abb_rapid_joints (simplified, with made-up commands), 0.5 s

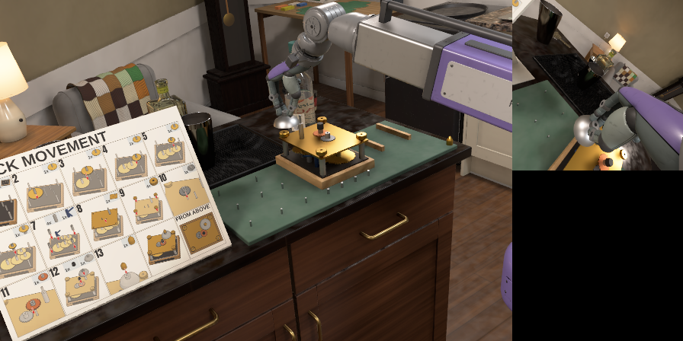R joints -31 102 133 1 -63 -3, 658 384 190, 4 0 -100, 83 55 4, 8, tips 15 35 122, 24 58 122, 6 58 123, -8 29 64, -17 31 57. Torso joints 710. Base. Camera -411 626 599, 88 -13 -45, -21 -97 -12
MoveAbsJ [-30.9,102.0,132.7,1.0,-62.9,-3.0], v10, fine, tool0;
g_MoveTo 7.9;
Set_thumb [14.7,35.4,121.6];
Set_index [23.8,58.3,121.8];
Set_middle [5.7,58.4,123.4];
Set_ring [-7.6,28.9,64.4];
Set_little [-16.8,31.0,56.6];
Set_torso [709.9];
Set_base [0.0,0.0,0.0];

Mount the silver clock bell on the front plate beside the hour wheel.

MoveAbsJ [-26.2,101.2,154.7,-1.0,-60.8,-1.2], v200, fine, tool0;
g_MoveTo 0.0;
Set_thumb [14.3,44.4,118.6];
Set_index [22.9,55.8,121.1];
Set_middle [5.5,51.9,120.8];
Set_ring [-7.7,29.2,63.2];
Set_little [-16.3,31.1,57.3];
